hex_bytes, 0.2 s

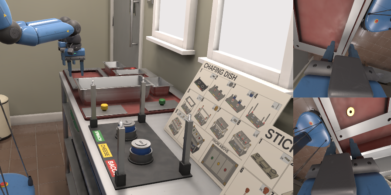R -333 393 1489, 3 100 6, 98 -4 21, 46. L -433 401 1752, 6 100 -3, -88 4 -48, 46. Base. Camera 490, 1 32 95, 100 -4 0

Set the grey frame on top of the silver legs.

9B97898E185C7886C081B68B80488B798790943826800800800
